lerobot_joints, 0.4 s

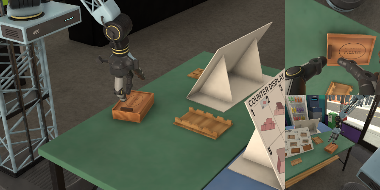R joints 34 45 31 110 -26 35 -93, 660 -73 121, -3 12 -99, -26 96 12, 24, tips 0 -25 176, 30 113 166, 0 22 178, -30 115 165. Torso joints 605. Base. Camera 1597 -1250 893, -52 72 -46, 82 57 -4
{"j1.pos": 33.7, "j2.pos": 44.9, "j3.pos": 30.6, "j4.pos": 110.4, "j5.pos": -26.1, "j6.pos": 35.2, "j7.pos": -93.2, "grip.pos": 16, "thumb_x.pos": 0.0, "thumb_y.pos": -25.3, "thumb_z.pos": 175.7, "index_x.pos": 30.3, "index_y.pos": 112.7, "index_z.pos": 166.3, "middle_x.pos": 0.0, "middle_y.pos": 22.4, "middle_z.pos": 177.7, "ring_x.pos": -30.3, "ring_y.pos": 115.4, "ring_z.pos": 165.0, "t1.pos": 605.4, "forward.pos": 0.0, "left.pos": 0.0, "turn_left.pos": 0.0}

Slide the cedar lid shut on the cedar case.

{"j1.pos": 36.7, "j2.pos": 39.5, "j3.pos": 34.6, "j4.pos": 110.1, "j5.pos": -22.6, "j6.pos": 41.3, "j7.pos": -95.4, "grip.pos": 24, "thumb_x.pos": 0.0, "thumb_y.pos": -32.8, "thumb_z.pos": 175.7, "index_x.pos": 30.3, "index_y.pos": 123.7, "index_z.pos": 157.3, "middle_x.pos": 0.0, "middle_y.pos": 29.6, "middle_z.pos": 177.7, "ring_x.pos": -30.3, "ring_y.pos": 121.6, "ring_z.pos": 160.0, "t1.pos": 605.3, "forward.pos": 0.0, "left.pos": 0.0, "turn_left.pos": 0.0}
